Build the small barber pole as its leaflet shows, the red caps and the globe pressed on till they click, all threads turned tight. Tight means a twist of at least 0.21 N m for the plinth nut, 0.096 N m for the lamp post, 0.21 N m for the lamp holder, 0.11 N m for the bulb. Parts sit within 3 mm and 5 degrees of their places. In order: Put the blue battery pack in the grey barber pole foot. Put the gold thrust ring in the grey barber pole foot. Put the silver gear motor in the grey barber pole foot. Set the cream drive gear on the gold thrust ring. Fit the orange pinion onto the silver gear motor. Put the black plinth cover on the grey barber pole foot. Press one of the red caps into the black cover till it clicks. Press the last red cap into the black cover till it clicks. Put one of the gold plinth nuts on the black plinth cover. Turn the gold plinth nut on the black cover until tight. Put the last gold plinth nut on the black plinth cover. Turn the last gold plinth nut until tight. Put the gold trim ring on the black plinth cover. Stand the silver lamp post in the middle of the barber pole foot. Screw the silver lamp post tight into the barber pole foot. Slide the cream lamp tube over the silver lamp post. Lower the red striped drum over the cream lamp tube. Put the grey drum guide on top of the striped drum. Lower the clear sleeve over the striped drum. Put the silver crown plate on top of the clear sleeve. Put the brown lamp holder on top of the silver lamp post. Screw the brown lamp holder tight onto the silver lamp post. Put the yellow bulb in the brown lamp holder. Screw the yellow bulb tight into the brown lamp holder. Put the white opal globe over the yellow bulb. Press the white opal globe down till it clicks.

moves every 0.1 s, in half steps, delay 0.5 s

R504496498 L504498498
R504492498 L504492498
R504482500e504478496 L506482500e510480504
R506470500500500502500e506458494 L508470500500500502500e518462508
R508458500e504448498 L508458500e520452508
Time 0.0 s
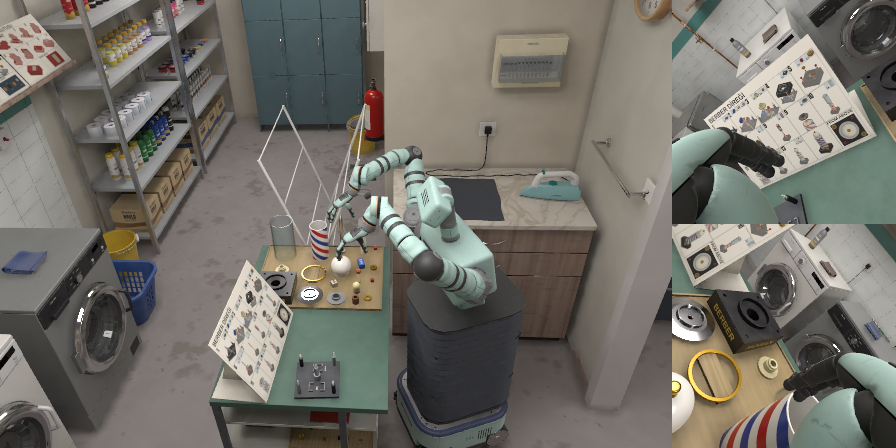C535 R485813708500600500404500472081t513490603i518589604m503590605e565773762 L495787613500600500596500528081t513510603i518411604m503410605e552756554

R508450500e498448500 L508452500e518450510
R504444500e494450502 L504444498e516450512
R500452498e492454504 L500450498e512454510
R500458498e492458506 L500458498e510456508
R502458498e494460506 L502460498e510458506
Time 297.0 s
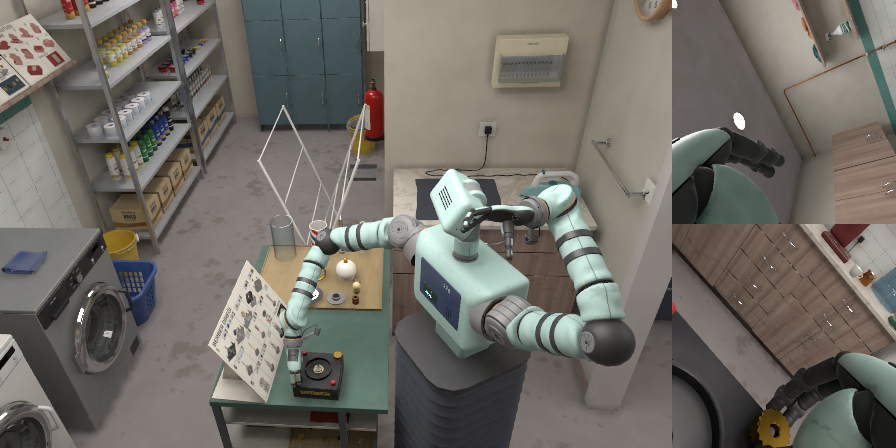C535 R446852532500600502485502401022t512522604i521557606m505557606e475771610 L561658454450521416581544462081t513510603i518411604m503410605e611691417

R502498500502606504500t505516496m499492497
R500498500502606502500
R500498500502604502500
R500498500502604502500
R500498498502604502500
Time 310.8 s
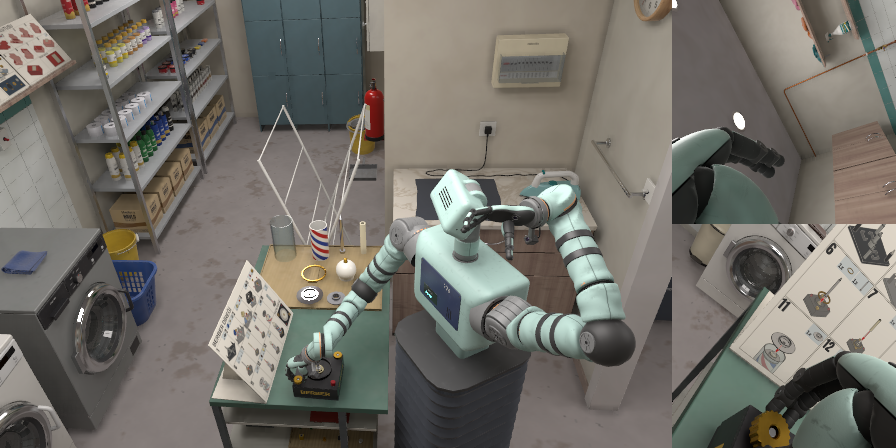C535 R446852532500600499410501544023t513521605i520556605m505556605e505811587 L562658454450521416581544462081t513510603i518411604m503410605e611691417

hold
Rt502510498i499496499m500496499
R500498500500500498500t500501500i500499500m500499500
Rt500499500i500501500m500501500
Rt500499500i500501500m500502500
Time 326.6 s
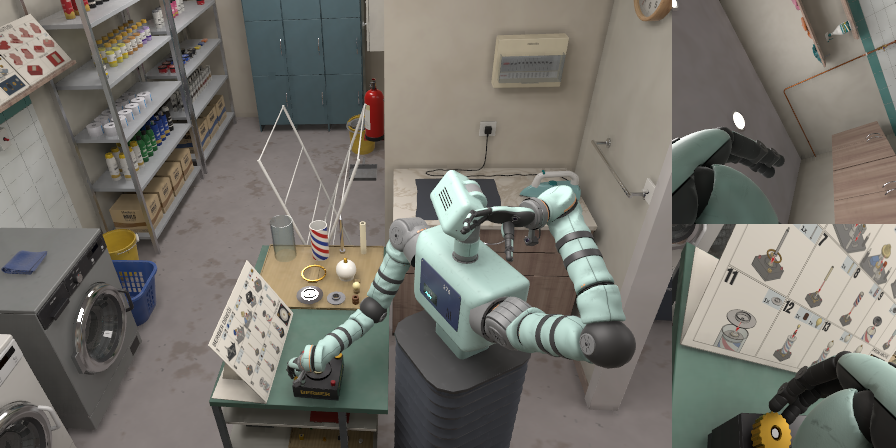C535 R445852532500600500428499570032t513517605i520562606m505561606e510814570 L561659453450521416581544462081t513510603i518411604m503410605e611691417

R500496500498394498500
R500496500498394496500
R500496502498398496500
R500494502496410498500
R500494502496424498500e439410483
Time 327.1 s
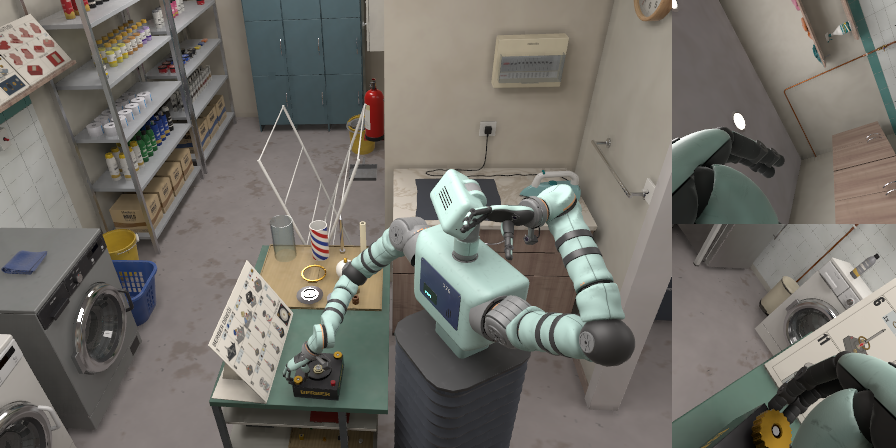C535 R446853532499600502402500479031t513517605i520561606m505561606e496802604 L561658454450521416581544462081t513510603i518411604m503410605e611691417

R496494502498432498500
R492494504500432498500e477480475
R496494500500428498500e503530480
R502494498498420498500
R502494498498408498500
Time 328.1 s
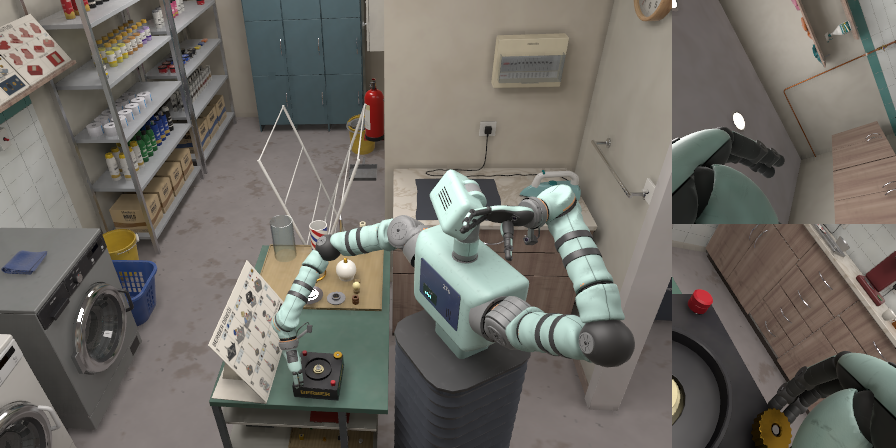C535 R446853533500600501527501404031t513517605i520561606m505561606e475775607 L561658453450521416581544462081t513510603i518411604m503410605e611691417

Rt500504500i500495500m500495500
Rt500505500i500494500m500494500
R502498502500502500500i500494500m500494500
R502498502500504500500t499500500i500498500m500498499
R500498502500508502500t500506499i499496499m500496498
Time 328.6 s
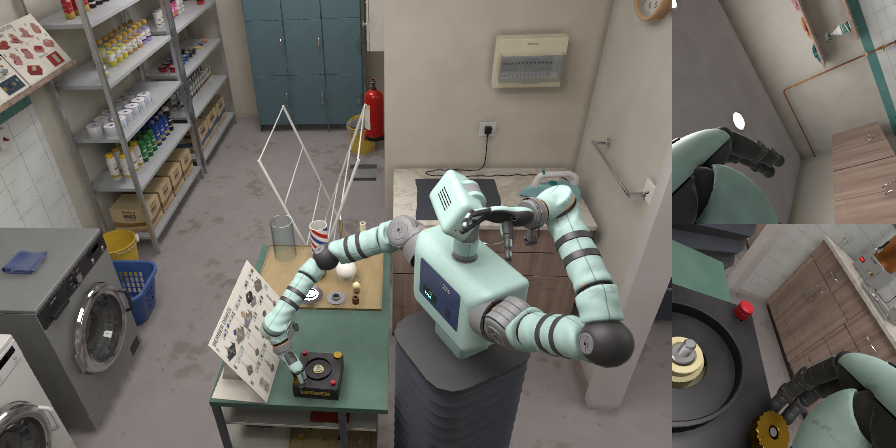C535 R446852532500600501557500418031t513517605i520561606m505561606e473777598 L561658453450521416581544462081t513510603i518411604m503410605e611691417

R500498502500518502500t501513497i499494498m500493497
R500498502500552500500t502517495i499491497m500491496
R500498502500584500500m499492497e511478557
R502498502500586502500t502516495i498490497m499491497
R502498504498578502500
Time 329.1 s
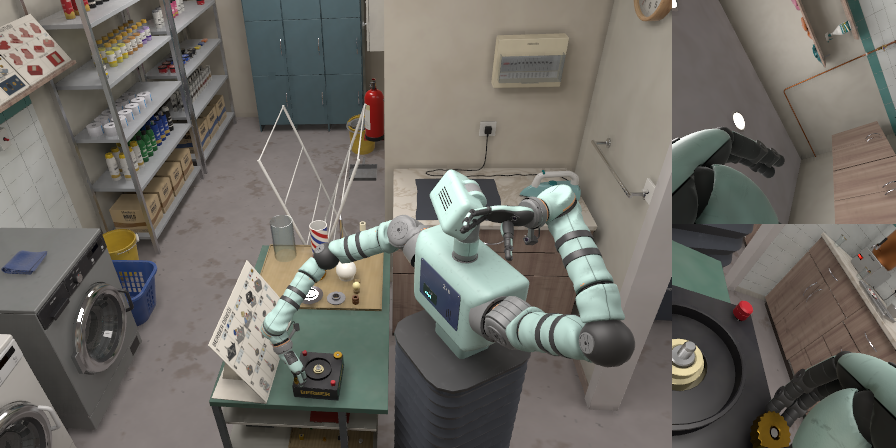C535 R446852532500600501555500416026t513519605i520557606m505558606e473777599 L561658453450521416581544462081t513510603i518411604m503410605e611691417

R502498502498572500500e507486526
R504498498498570498500e532534530
R504498500498574500500
R502498502500582502500
R502498502500594502500
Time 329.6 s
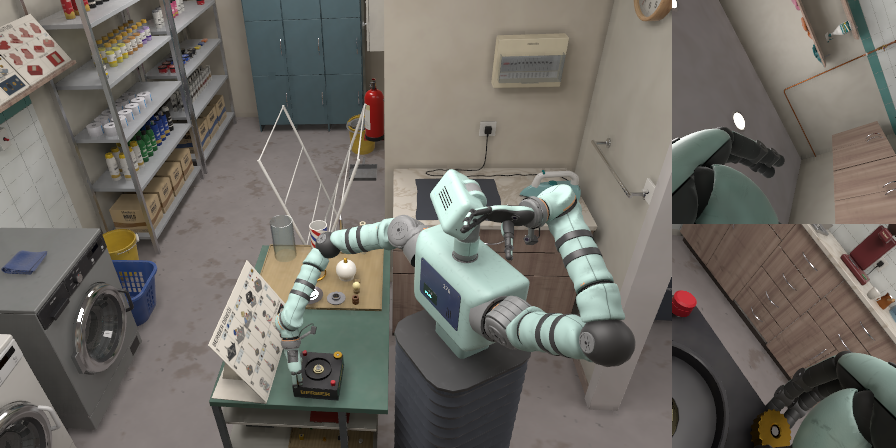C535 R446853532499600502499502400022t513522604i521556605m505557605e475773609 L561658454450521416581544462081t513510603i518411604m503410605e611691417

R502496502500604504500
R502496502502606504500
R500498500502604502500
R500498500502604502500
R502496502502606502500
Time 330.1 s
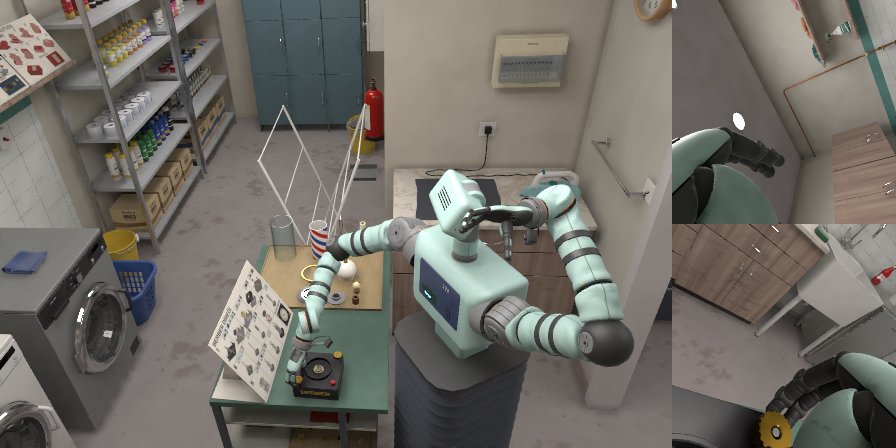C535 R446853532501600501433501426022t512521604i520556605m505556605e483782615 L561658454450521416581544462081t513510603i518411604m503410605e611691417

R502496502502606502500t505517496
R502498502504604502500e545532366
R502498500504604500500
R502498498502584500500t511517496m500494498
R502498496502542500500t514517496m500496499
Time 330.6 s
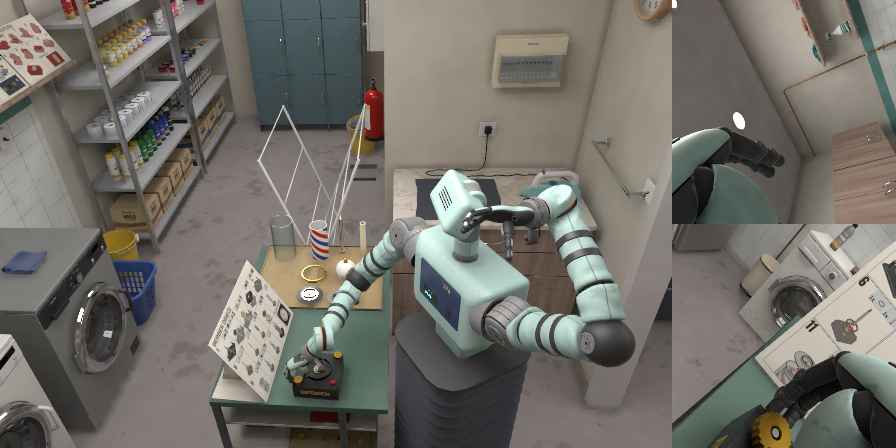C535 R445852532501600499401501515022t510521604i520555605m505556605e499805600 L561658453450521416581544462081t513510603i518411604m503410605e611691417

hold
R498498498502502500500
R498498498
R498498502
hold
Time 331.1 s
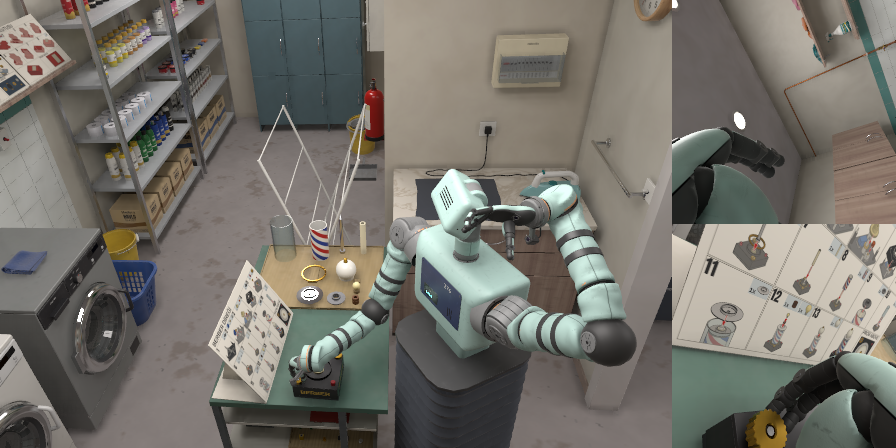C535 R446852533500600499446501584019t506522604i520556605m505553604e511813567 L562658454450521416581545462081t513510603i518411604m503410605e611691417

Rt511517495i498489497m500495498
hold
R498498502
hold
hold
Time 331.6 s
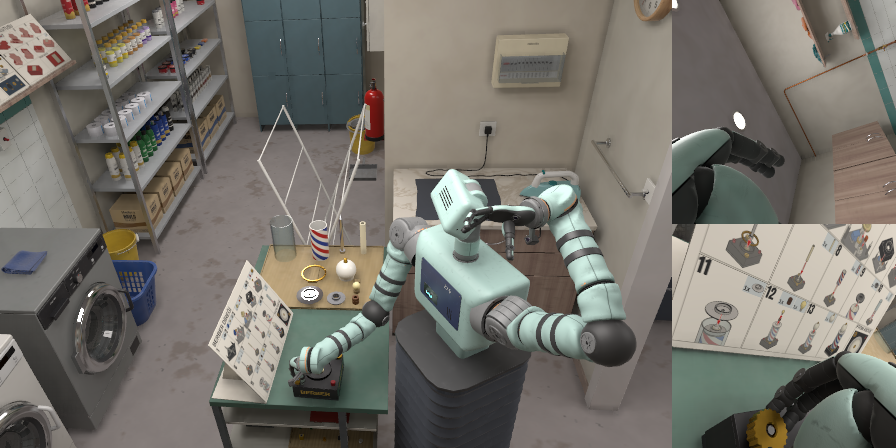C535 R446852533500600500448500585021t510521604i520556605m505554605e512813565 L562658453450521416581544462081t513510603i518411604m503410605e611691417

hold
Rt508513497i498492498m500497499
R498498498t503504499i499497499m500499499
R496498498t500499500i500501500m500501500
Rt500499500i500501500m500501500
R498498498t501498500i500502500m500502500
Rt501498500i500503500m500502500
Rt501497500i500504500m500503500
Ri500503500m500503500
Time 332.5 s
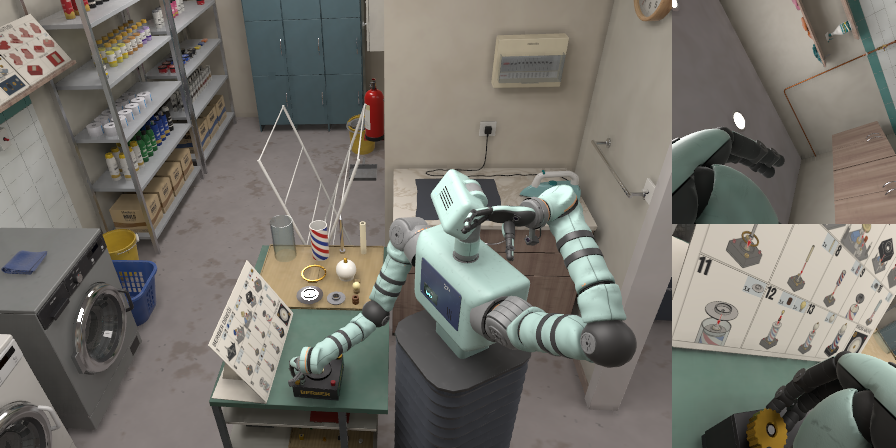C535 R446852533500600500448500585023t511521604i520557605m505554605e512813565 L562658453450521416581544462081t513510603i518411604m503410605e611691417

Rt500499500
hold
Rt501501500m500501500
hold
R500498502500490500500t502501500
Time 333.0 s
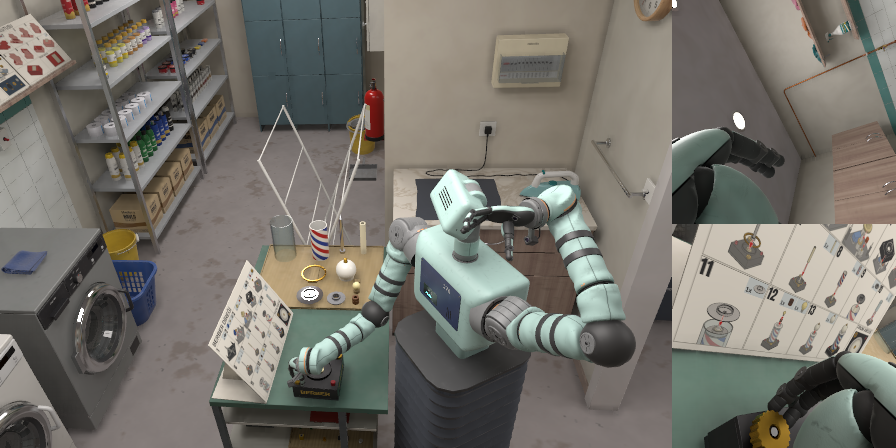C535 R446852532500600500448500586030t511517604i520561605m505558605e511813564 L561658453450521416581544462081t513510603i518411604m503410605e611691417

R498496504500454500500m501501500
R498496504500424500500e476504603
R504500504500444500500
R504500504i500499500
R500498502498496498500
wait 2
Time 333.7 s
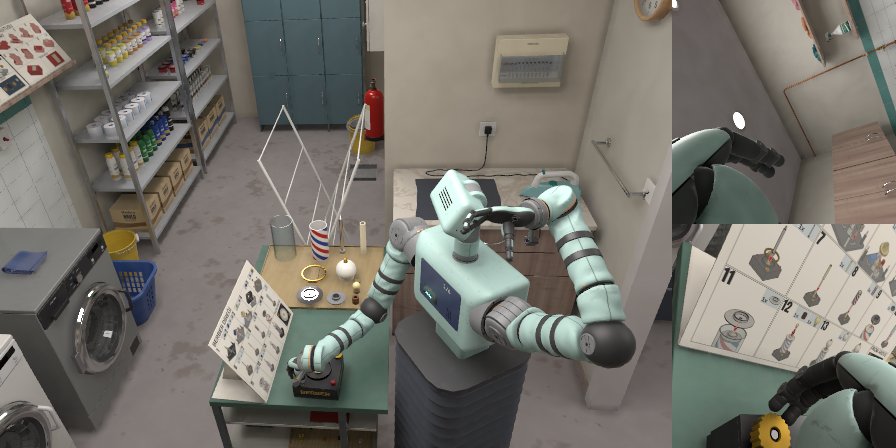C535 R445852532500600501430499572032t512517604i520562605m505561605e511813570 L561659453450521416581544462081t513510603i518411604m503410605e611691417

hold
hold
Rt500505500i500494500m500495500
hold
R500498500i500494500
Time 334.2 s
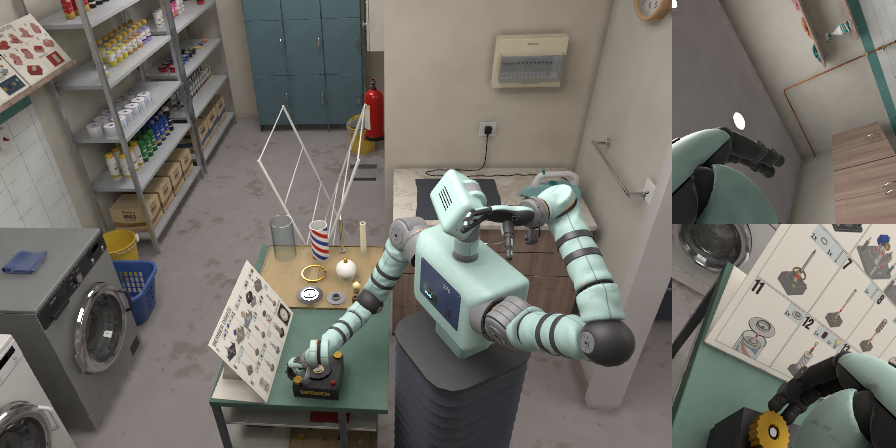C535 R445852533500600500419500558031t513517604i520561605m506561605e508813580 L561658453450521416581544462081t513510603i518411604m503410605e611691417

Rt500499500i500499500m500495500
Rt501507499i499496499m500497499
Rt502520494i498489496m499491496
Rt504532488i498484494m499487494
Rt503526491i498487496m499489495
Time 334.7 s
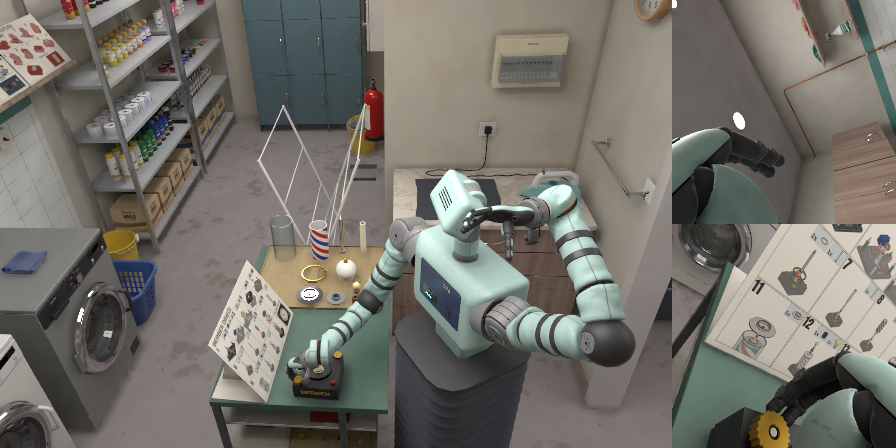C535 R445852532500600500419500558025t513519605i520557606m506557605e508813580 L561658453450521416581544462081t513510603i518411604m503410605e611691417

hold
hold
Ri498487496
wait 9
R498496502500502500500
R498496502500506500500
R500498502500512500500t503526490i498486495
R500498502500516500500t504530488i497485495m500487495
R500496502500520500500t504531487i497484494m500486494
R500496502500520500500t505532486i497483494
R500498502500520500500t507534485i497482493m499484493
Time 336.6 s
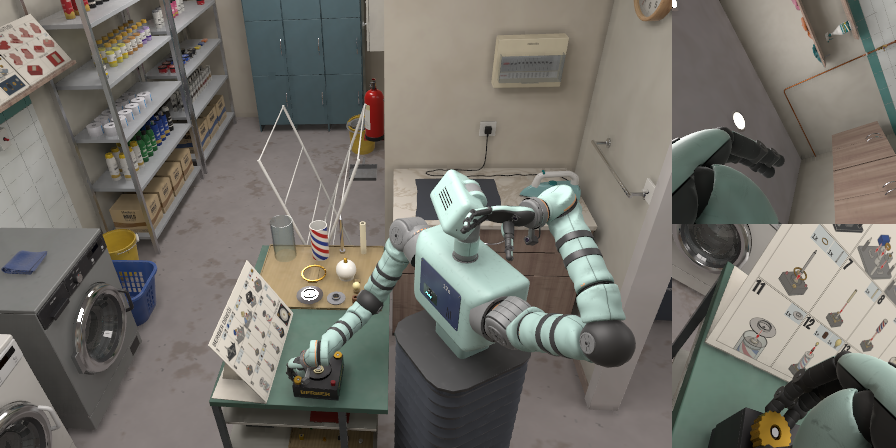C535 R445852532500600500419500559022t512521604i520555605m505555605e508813579 L561658453450521416581544462081t513510603i518411604m503410605e611691417

R500496502500518502500m499484493
R502496504500514502500
R502496504500512500500
R502496504500510500500t511534485
R502496504500512500500
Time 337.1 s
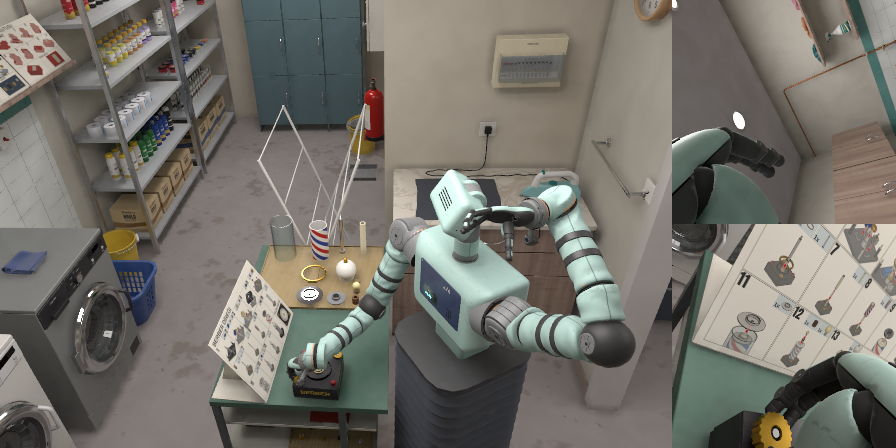C535 R445853532500600500429500570021t509522604i521555605m505556605e510814573 L561659453450521416581544462081t513510603i518411604m503410605e611691417

R502496504500512500500
R502496504500512500500t513534484
R502496504500512500500e497496490
R502496504500512500500
R502496504500512500500
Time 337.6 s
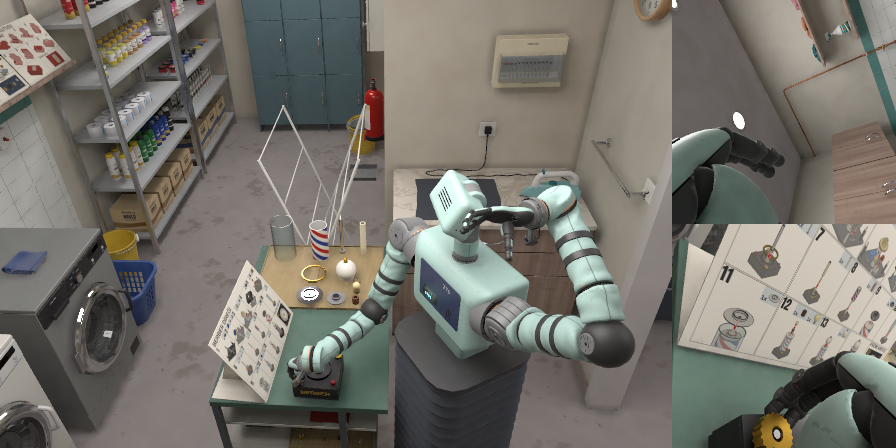C535 R445853532500600500438500579020t507522604i521554605m504556605e511813568 L561659453450521416581544462081t513510603i518411604m503410605e611691417

R502496504500512500500t514534484
R502496504500512500500
R502496504500514500500
R502498502500512500500
R502496502500508500500t515534484i496482493m500483492
